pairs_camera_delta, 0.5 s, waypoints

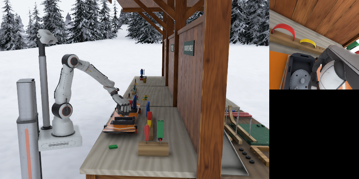R -89 224 2033, 0 99 16, 87 8 -49, 0, tips 25 52 155, 27 76 158, 9 63 97, -14 58 87, -31 57 79. Base. Camera 677, 0 -99 -17

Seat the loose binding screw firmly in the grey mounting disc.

position x=+9 y=+11 z=+45 rotation rx=+15.8 ry=+0.4 rz=-9.0 thumb thumb_x=+0 thumb_y=+3 thumb_z=-1 index index_x=+1 index_y=-3 index_z=-2 middle middle_x=+0 middle_y=+0 middle_z=+0 ring ring_x=+0 ring_y=+0 ring_z=+0 little little_x=+1 little_y=+0 little_z=+0 | base forward=+0 left=+0 turn_left=+0.0
